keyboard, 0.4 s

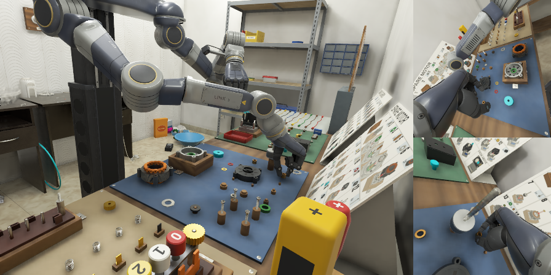R 257 311 647, -1 100 0, 99 0 13, 3, tips 15 33 125, 16 58 126, 7 44 71, -10 40 62, -21 39 57. L 84 139 802, -1 100 0, -4 0 100, 18, tips 15 -24 124, 15 -70 126, 7 -43 74, -10 -40 66, -22 -39 59. Base. Camera 332, 2 32 95, 100 -6 0

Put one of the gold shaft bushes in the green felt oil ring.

R> a19 r34 s8 q1 x3 middle 0 0 -3 ring 0 0 -3 little 0 1 -2 L> x1
